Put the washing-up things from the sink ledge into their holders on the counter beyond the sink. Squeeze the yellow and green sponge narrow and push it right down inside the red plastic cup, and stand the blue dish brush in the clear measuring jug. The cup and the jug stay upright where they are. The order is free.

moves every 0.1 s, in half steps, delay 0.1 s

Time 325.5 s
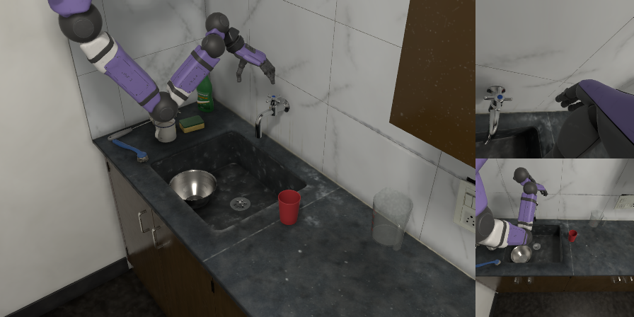C536 R510698646503600503600497496093t515490622i521603619m504605623r487605619l472601598e434703609

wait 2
Ri501500500r500493502l500498501
Ri502500500m501500500r500464501l501481507
Rm502500500r501442485l504457503
Rm502500500r503440464l509440482
Ri501500500r504463462l509453467
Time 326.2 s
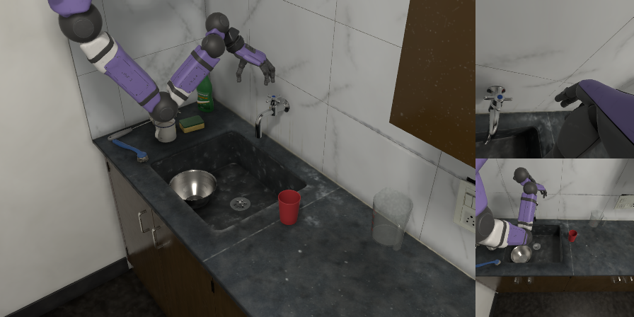C536 R510698646503600503600497496093t515490622i523603619m505605623r487569620l473580605e434703609

Rr503485473
Rr501497492l502495488
Rt500501500m500499500r500499494l502498494
R498502503501496498500t500505500i500496501m500495500
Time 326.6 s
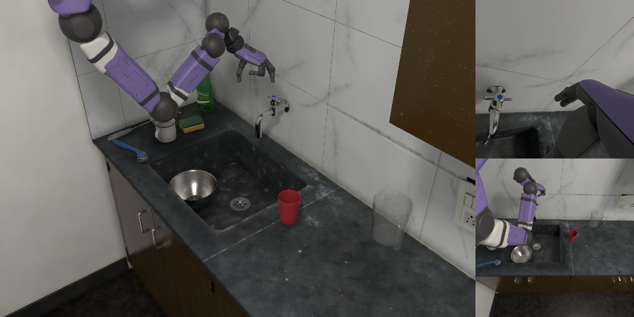C536 R510698646503600503600497496093t515490622i524603619m506605623r491532582l481533574e434703609

R493504509504490495500l501499497
R488508516505482491500t500505500i500497501m500495500r500500499
R483512525507474488500t500504500m500495500
R478514528508470486500t500503500i500497501
